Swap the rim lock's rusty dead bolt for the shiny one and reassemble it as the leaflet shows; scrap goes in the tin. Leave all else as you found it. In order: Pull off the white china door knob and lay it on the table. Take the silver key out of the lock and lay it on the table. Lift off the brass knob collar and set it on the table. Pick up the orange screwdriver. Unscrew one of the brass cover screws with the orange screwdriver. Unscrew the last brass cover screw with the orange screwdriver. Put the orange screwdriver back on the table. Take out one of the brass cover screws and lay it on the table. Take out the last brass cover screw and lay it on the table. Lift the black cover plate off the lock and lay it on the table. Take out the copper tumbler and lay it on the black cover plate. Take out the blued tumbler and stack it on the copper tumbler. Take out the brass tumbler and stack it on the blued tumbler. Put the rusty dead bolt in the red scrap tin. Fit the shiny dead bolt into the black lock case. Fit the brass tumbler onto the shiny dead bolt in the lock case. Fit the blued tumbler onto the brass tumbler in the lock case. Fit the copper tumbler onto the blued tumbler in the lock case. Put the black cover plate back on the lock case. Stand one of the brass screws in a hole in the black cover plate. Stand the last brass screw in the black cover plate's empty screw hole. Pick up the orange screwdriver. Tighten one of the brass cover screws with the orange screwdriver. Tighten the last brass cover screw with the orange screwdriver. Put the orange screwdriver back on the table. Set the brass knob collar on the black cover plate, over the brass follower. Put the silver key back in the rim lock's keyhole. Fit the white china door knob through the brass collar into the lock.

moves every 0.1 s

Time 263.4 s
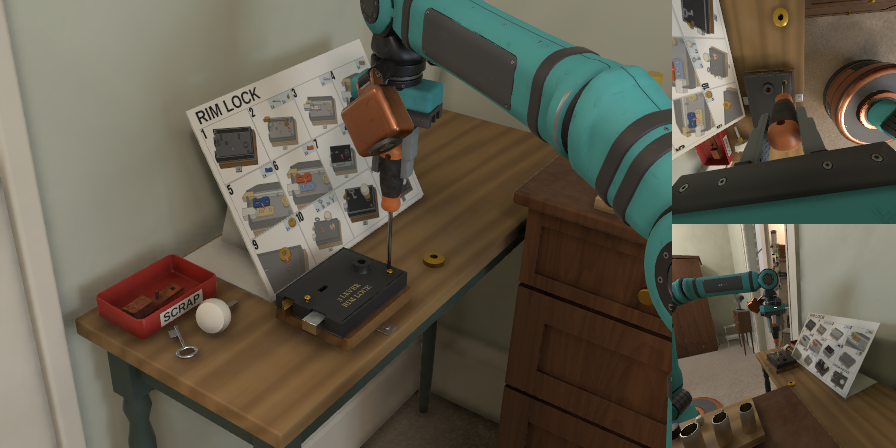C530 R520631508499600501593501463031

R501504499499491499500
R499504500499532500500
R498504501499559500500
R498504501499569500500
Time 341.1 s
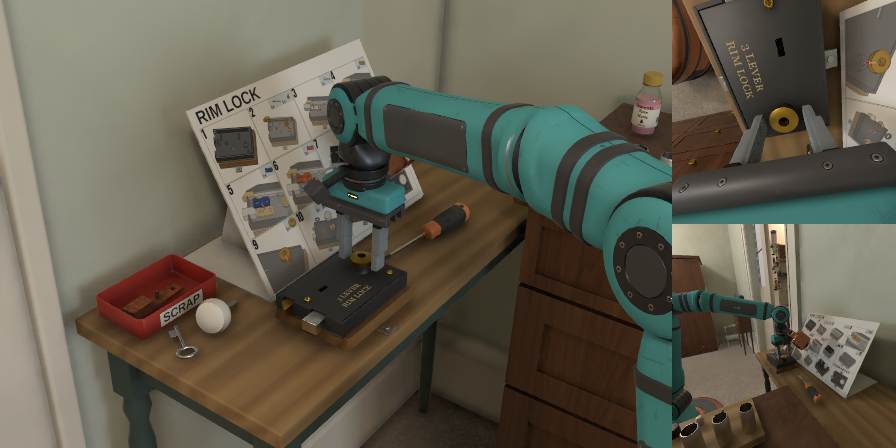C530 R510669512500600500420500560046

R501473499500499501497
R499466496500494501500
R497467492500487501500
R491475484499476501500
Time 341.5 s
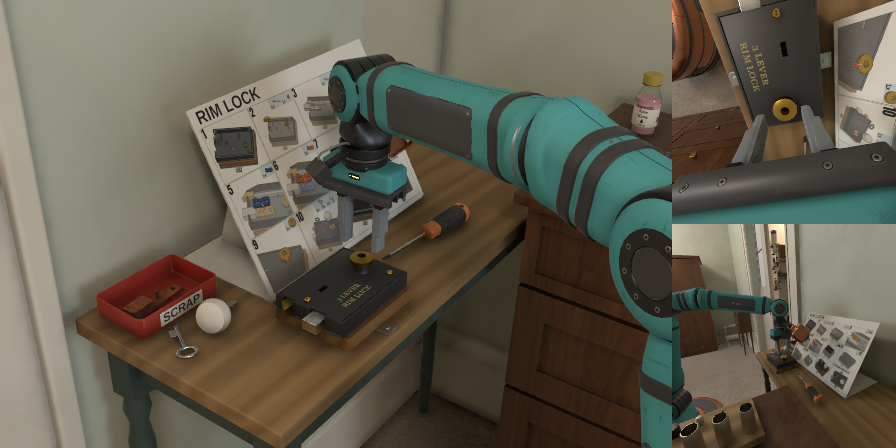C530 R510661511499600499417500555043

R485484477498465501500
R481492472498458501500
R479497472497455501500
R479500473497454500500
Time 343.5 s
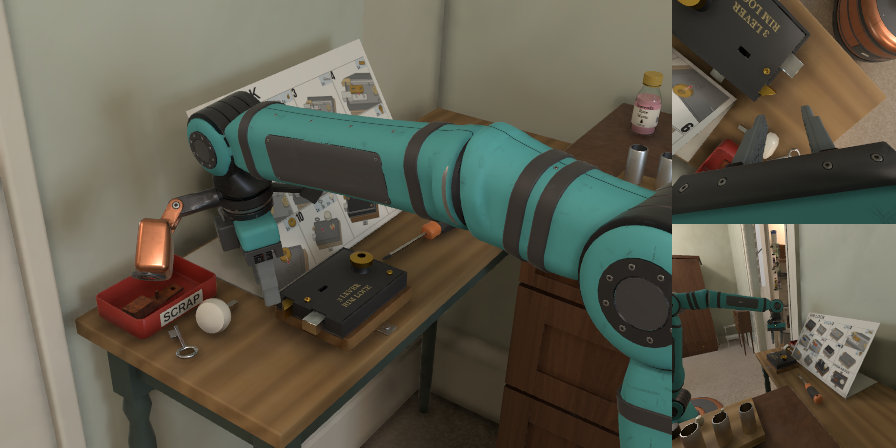C530 R478664484515599506536500407043

R478506492501455498500
R477507493502455498500
R476507493502455498500
R475507493502455498500
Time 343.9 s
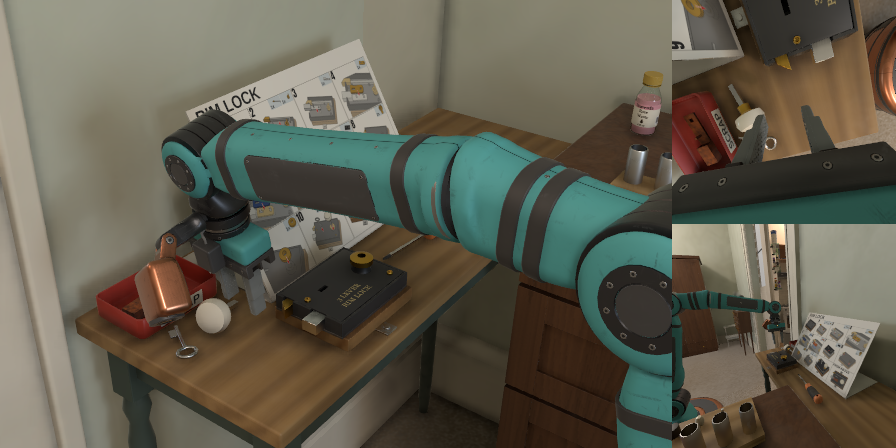C530 R470667482512598515577500437043

R474508494503455499500
R473510494503455499500
R472511494503455500500
R470513494503455500500
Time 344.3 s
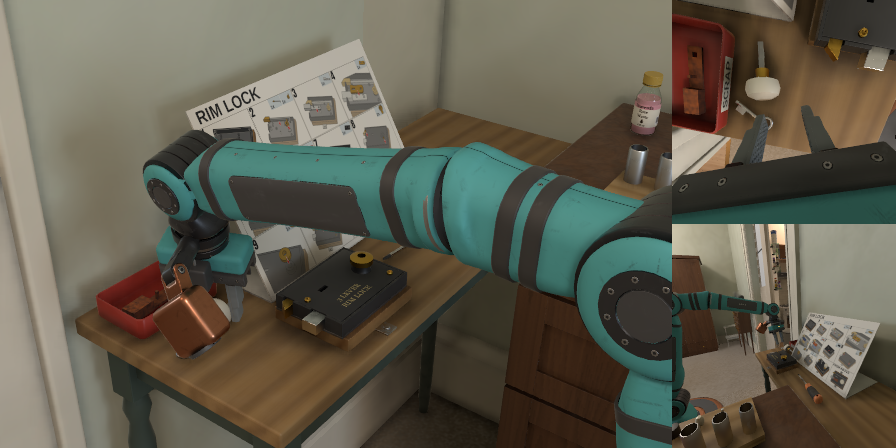C530 R461670480504597522599500483043

R470515494503456500500
R474518495503460500500
R480520496502466501500
R488514497501478501500
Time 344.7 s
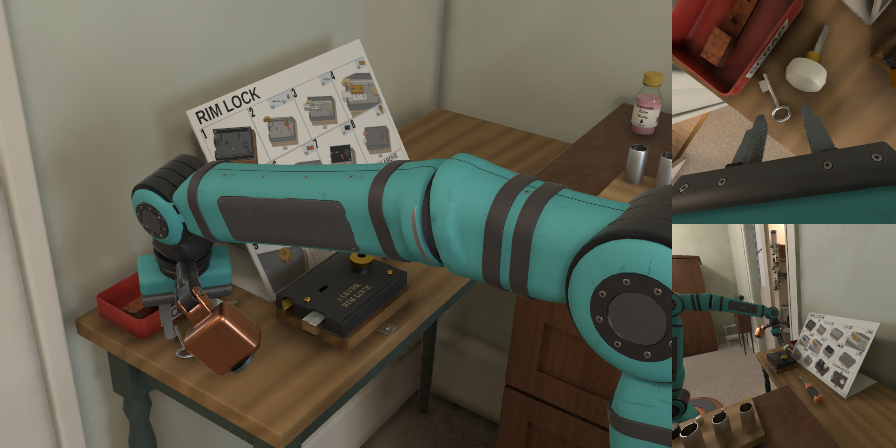C530 R452676478493597524596500529043

R494507499
hold
R501499499500499500500
hold
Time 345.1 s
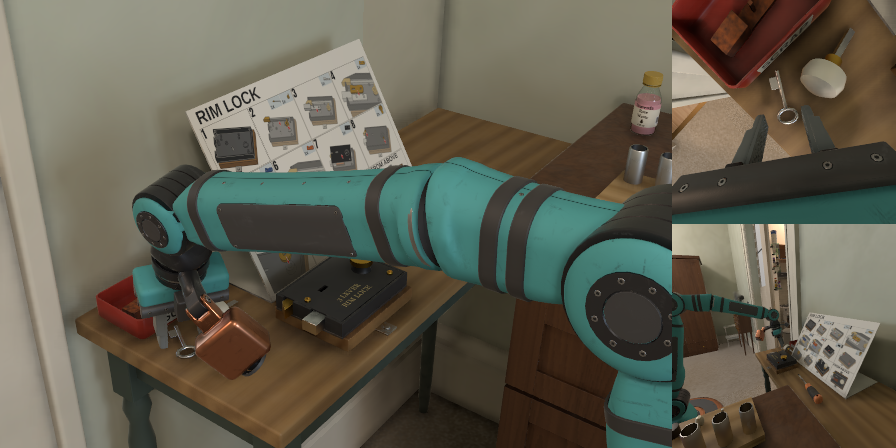C530 R450678478490597524592500538043

hold
R502504500500499500500
R503509501500498500500
R503513501
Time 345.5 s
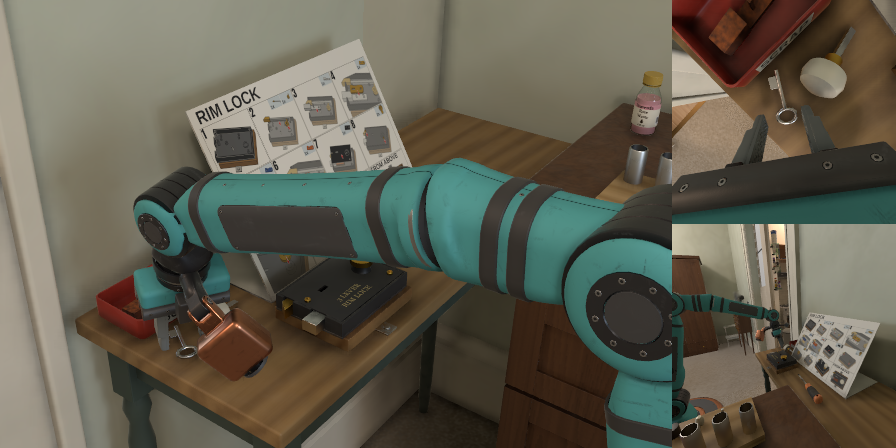C530 R450680478490597524592500539043

R502514500
hold
R501505499
hold
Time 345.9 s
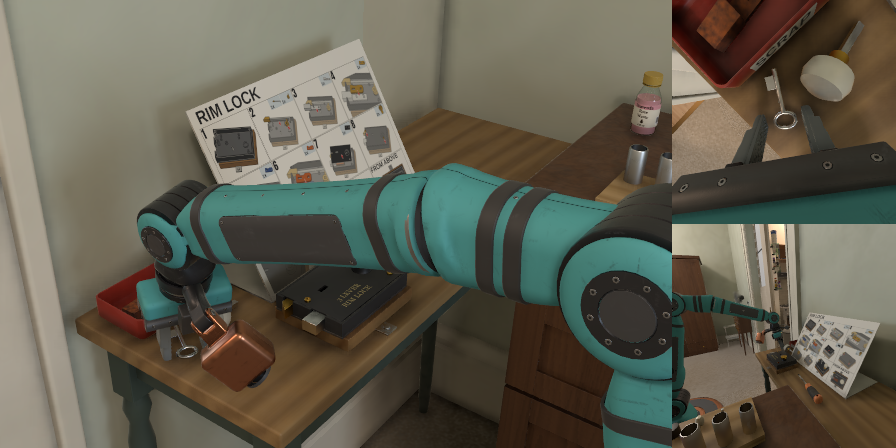C530 R450684478490597524592500540043

hold
R501499500500500501460
R501499500500500500460
R501499500500500500461
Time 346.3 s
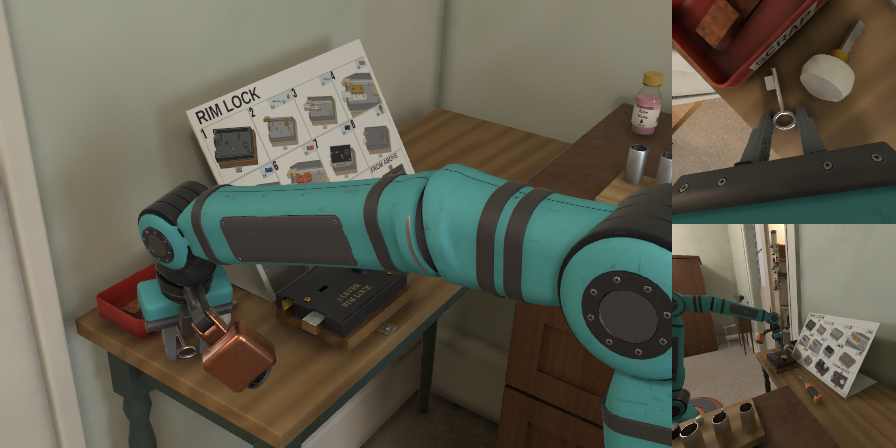C530 R451684478489597523592500540030

hold
hold
hold
R501488499
R502477499498503500500
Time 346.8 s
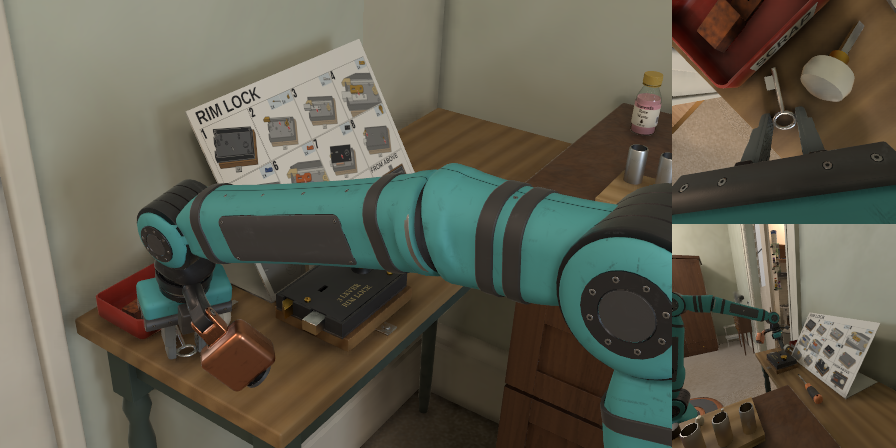C530 R450683478490597523592500540029

R505464499493512498500
R508458498487522497500
R510458498483530496500
R513460499480533497500
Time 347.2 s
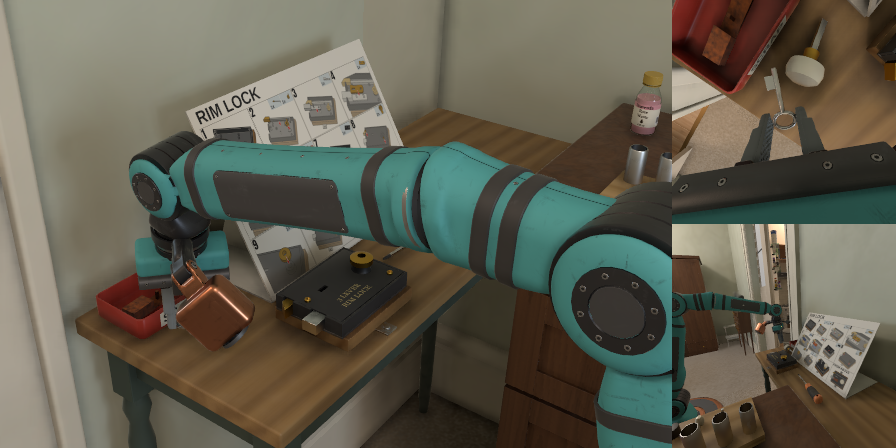C530 R452672478496599514598501522029

R516463499479535498500
R518467500479535501500
R520470501479535503500
R520473502479534505500
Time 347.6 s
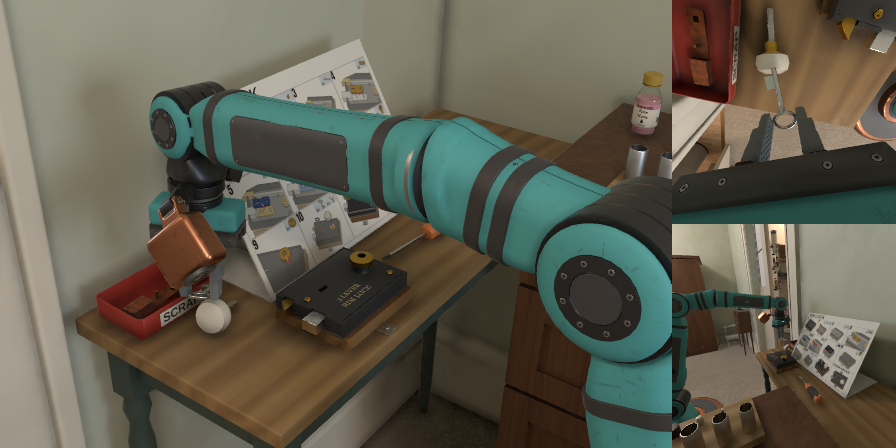C530 R458660478496599489597501477029

R520477503480534507500
R520479504481534509500
R520481504482534510500
R520482505483533512500
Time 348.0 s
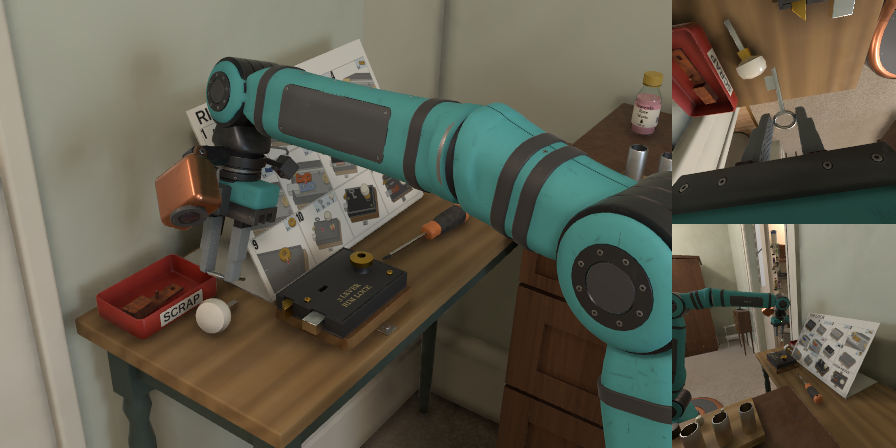C530 R464653479479594472581500442029

R520485506485533513500
R520486507487532515500
R520488508489532515500
R520488509490532516500
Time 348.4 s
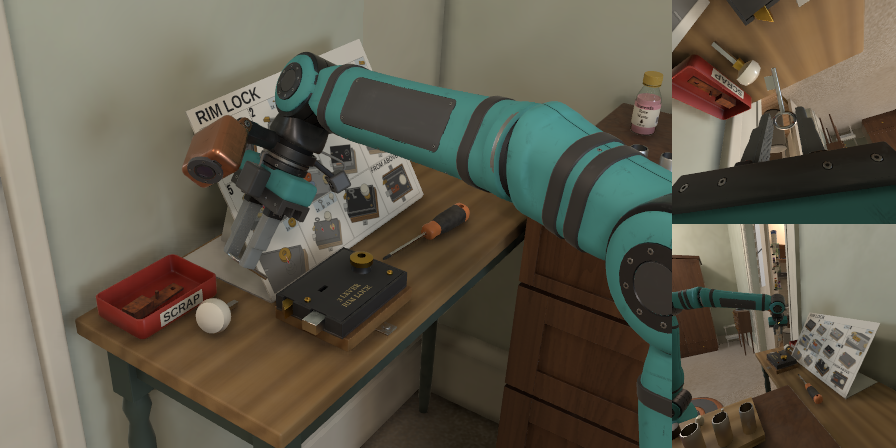C530 R470649482454584470555500416029

R520490511492531517500
R520491512493531517500
R521492512495530518500
R521493513496530517500
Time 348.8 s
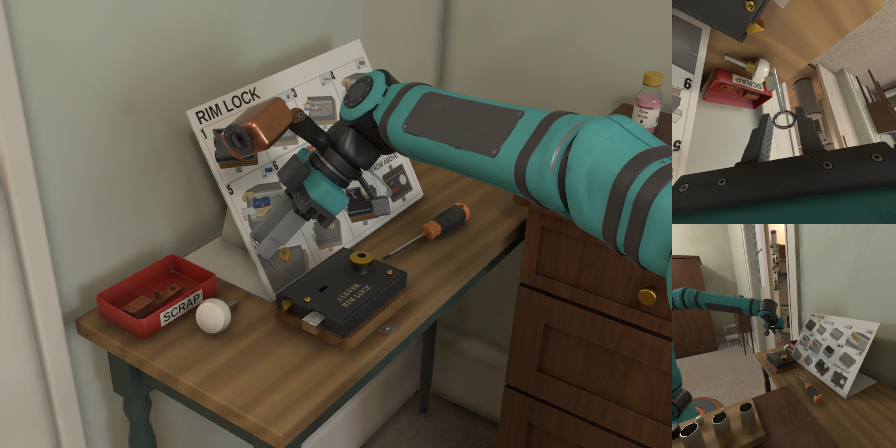C530 R476647486431570483523500403029

R522494513498530517500
R523496514500530517500
R524498514501529517500
R525500514503529517500
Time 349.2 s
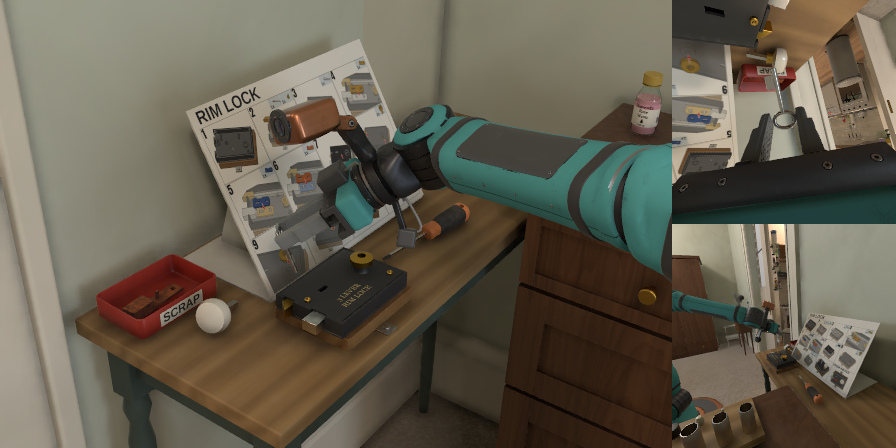C530 R484646491417555508490499400029

R525504514504529516500
R526507514505528516500
R525513514506528515500
R523518513507527514500
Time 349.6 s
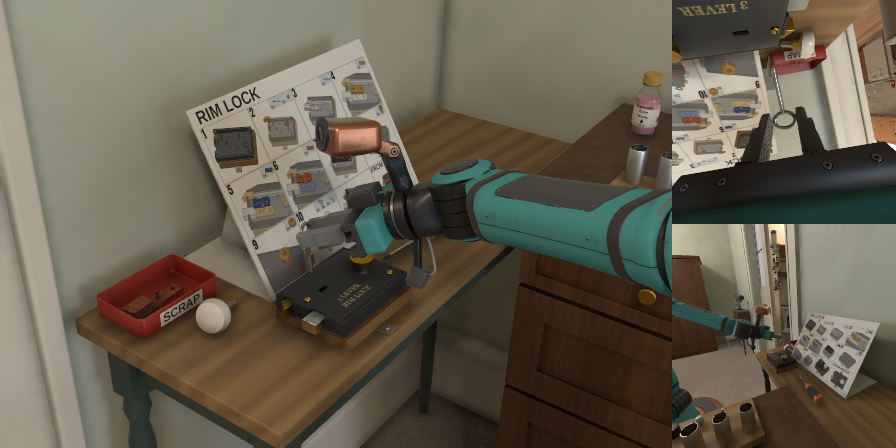C530 R492648496415538537460499408029

R518524510507525512500
R513526507507521510500
R507520504505514506500
R504512501
